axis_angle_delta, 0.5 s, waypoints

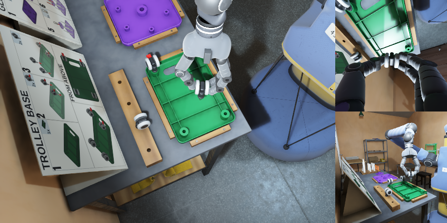R 577 -195 156, 22 20 -95, -70 71 -2, 29, tips 0 -25 176, 15 27 178, -15 27 178. Base. Camera 866 29 917, -21 -28 -94, -74 67 -4

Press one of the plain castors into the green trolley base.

position: -3.1 5.8 -3.0; rotation: 0.01 0.08 1.00 22.1; gripper: 1.5; thumb: 0.0 2.8 -1.2; index: 0.0 -2.5 -0.9; middle: 0.0 -2.4 -0.9
base: 0.0 0.0 0.0
